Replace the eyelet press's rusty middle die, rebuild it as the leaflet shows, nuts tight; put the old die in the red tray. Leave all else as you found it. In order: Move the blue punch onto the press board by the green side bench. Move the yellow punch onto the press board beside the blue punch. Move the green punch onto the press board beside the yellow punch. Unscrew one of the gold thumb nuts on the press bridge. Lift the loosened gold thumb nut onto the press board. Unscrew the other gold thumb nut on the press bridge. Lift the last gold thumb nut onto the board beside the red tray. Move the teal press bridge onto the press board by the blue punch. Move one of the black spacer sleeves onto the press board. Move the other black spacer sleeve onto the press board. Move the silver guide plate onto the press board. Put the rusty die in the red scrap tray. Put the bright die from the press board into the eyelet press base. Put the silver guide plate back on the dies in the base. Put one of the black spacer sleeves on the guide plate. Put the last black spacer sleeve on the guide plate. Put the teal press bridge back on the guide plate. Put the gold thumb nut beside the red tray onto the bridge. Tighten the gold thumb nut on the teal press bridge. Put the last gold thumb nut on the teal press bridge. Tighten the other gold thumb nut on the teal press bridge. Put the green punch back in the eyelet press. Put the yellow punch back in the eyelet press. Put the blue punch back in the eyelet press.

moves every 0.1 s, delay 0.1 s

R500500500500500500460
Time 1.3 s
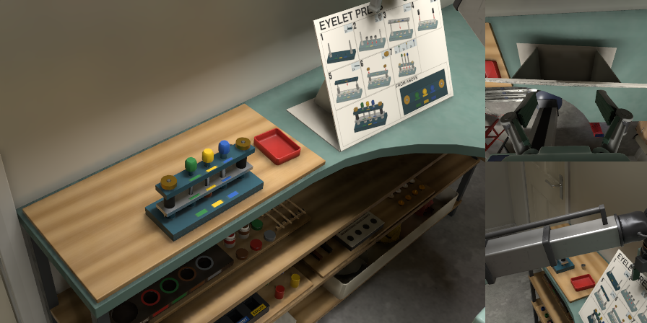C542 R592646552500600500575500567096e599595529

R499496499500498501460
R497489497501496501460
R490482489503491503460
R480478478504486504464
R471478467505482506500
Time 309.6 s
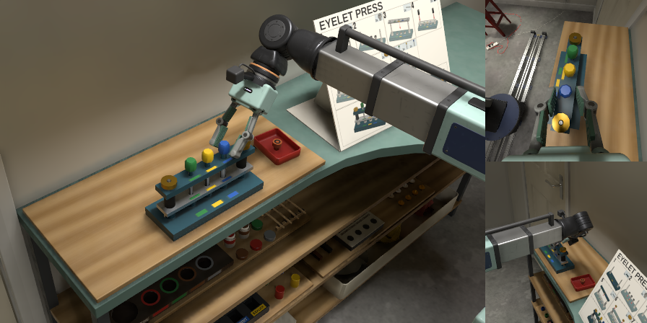C542 R502677458459573446420499560036e544636472

R502468499
R506457496
R517450490
R530450483
R540458477
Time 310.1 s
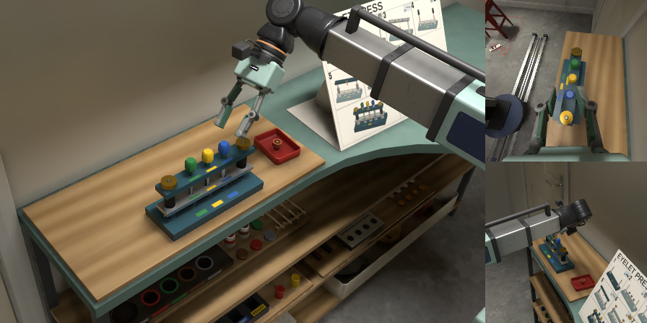C542 R505663456459573446420499560036e546625470

R545468474
R540482477
R531493483
R518499490
hold
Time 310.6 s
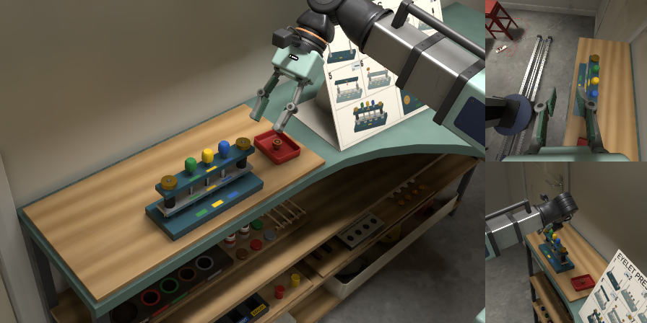C542 R520652447458573446420499560036e561615461

hold
hold
hold
hold
hold
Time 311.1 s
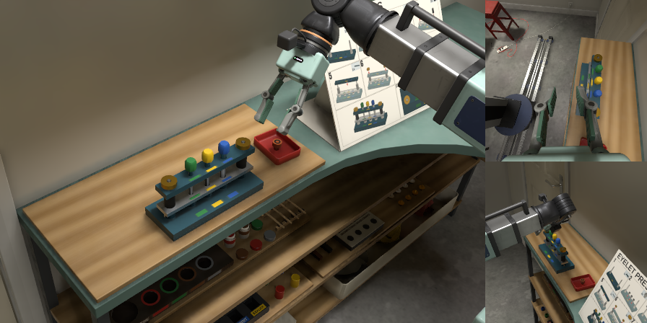C542 R521653446458573446420499560036e563615460

hold
hold
hold
hold
hold
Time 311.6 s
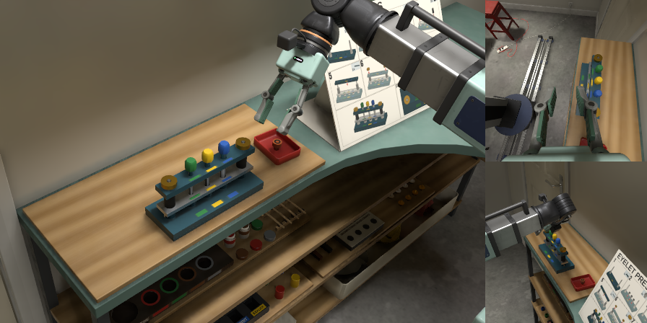C542 R521653446459573446420499560036e562615460

done
